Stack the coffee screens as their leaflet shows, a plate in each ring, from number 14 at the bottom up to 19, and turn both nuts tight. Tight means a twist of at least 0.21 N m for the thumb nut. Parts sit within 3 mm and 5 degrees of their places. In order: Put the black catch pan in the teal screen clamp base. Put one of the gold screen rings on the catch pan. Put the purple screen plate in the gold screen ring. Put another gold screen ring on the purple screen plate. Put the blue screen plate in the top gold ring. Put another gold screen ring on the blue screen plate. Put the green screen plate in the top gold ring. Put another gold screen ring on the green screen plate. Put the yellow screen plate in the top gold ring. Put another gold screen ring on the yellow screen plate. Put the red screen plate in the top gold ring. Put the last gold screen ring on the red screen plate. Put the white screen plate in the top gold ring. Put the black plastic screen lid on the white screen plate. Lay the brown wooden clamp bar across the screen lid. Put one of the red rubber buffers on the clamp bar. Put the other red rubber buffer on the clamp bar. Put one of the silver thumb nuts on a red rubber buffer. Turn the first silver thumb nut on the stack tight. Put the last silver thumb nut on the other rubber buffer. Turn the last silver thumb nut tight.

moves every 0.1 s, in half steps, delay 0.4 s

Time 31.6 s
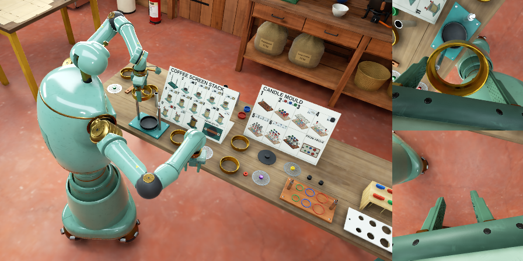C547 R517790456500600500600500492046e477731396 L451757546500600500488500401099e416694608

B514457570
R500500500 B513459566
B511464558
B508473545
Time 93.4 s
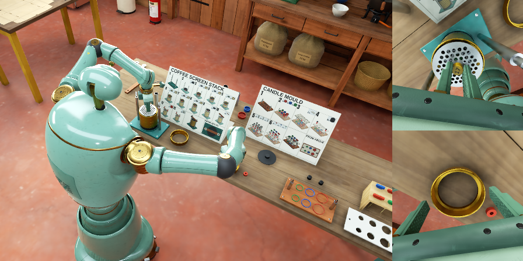C547 R566812483500600500595500531110e544731419 L456787550500600500527500404019e394716580

L498504499
hold
R500500500500500500460
R500500500500500500460
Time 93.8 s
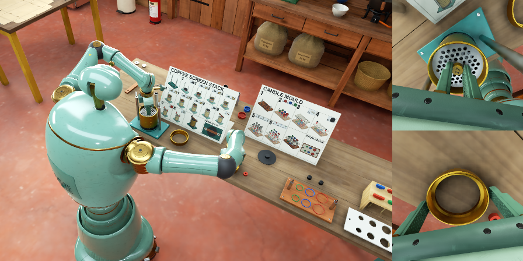C547 R567817483500600500595500531110e544733420 L457793550499600500527500404019e395719581

R500500500500500500460
R500500500500500500490
R500500500500500500490
R498500499500500500490
hold
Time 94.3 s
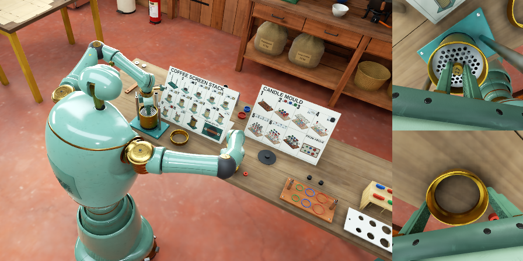C547 R567817483501600500595499531098e544733420 L457793550500600500527500404019e395719581

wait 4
L500502500
L500500500500500500521
hold
hold
L498498499
R499494502 L498494499
R495472503 L499472502
R485444509 L498446506
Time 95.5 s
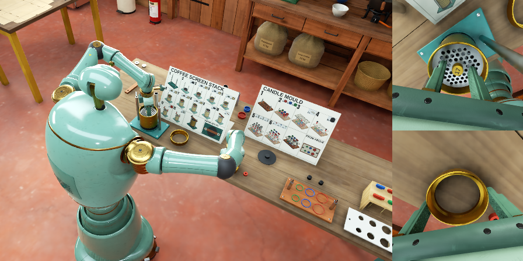C547 R566817483501600500595499531098e544733420 L457793550500600500527500404040e395720581

R468424518 L490424523
R451420530 L484422543500498500506
R435424540e498460516 L475448570
R427430544499502502500 L466482591
R423438546 L457514596
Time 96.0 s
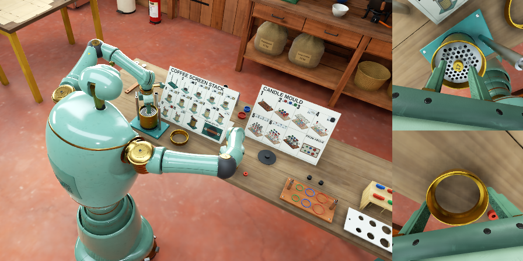C547 R566813484501600500595500531098e544731419 L457789550500600500527500404040e393716580

R419442551 L450532593502498501500
R418448552 L442538587
R416452551 L435538579
R413454551502500501500 L425540573500498500500
